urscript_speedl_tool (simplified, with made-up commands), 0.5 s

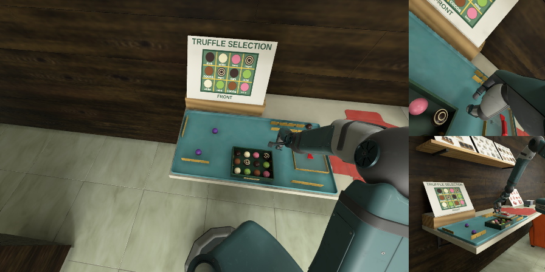R 349 715 399, 2 100 -1, 27 1 96, 8, tips 15 30 124, 15 63 125, 6 44 74. Base. Head 55 58. Camera 797, 0 85 53, 100 0 0

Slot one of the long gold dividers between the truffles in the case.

speedl(in_tool([-0.075, 0.229, 0.012, 0.00, -0.05, 0.04]), a=5)
rq_move(255)
set_thumb([0.000, 0.012, -0.002])
set_index([0.001, -0.015, -0.001])
set_middle([0.000, 0.000, 0.000])
set_base([0.000, 0.000, 0.000])
set_head([0.00, 0.00])
